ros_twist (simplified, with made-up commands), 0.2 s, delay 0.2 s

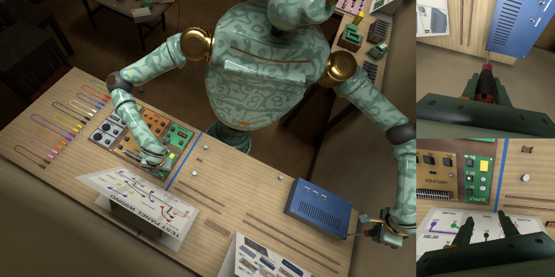R 392 -318 131, 0 0 -100, 1 100 0, 54. L 520 497 253, 10 29 -95, -95 31 0, 33. Base. Camera 660 -163 1034, -45 2 -89, -14 98 10

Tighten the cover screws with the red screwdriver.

right_twist: {linear: {x: 0.000, y: 0.000, z: 0.000}, angular: {x: 0.00, y: 0.00, z: 0.00}}
right_gripper: {position: 0.054}
left_twist: {linear: {x: -0.001, y: 0.003, z: -0.001}, angular: {x: 0.00, y: 0.02, z: 0.03}}
left_gripper: {position: 0.023}
cmd_vel: {linear: {x: 0.000, y: 0.000}, angular: {z: 0.00}}
